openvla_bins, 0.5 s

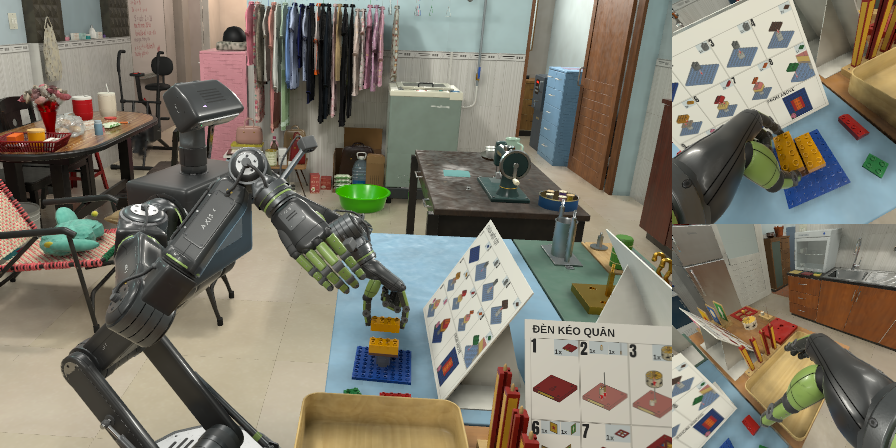R 15 64 986, 60 67 44, 30 32 -90, 96, tips 15 -12 123, 21 106 124, 4 106 125, -13 107 122, -28 104 102. L 110 217 1313, -7 100 3, -99 -7 11, 38, tips 16 -11 124, 15 -84 125, 6 -45 63, -10 -43 56, -22 -42 51. Base. Camera 739, 3 -94 -33

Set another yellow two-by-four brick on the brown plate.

128 128 128 128 128 128 255 128 128 128 128 128 128 128 128 128 128 128 128 128 128 128 128 144 134 128 128 128 61 128 128 128 128 128 128 128 128 128 128 128 128 128 128 128 128 128 128
